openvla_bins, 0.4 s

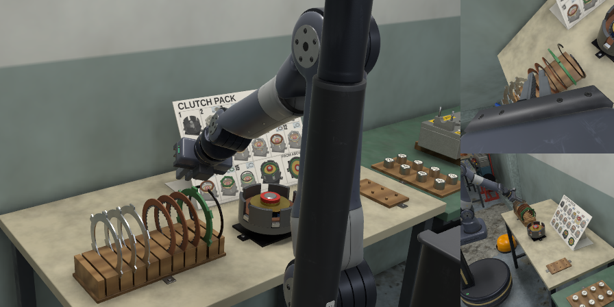R -98 44 1265, -45 39 80, 89 17 42, 10. Base. Camera 749, 5 -93 -38

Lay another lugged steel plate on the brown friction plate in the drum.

68 136 99 132 115 102 23 128 128 128
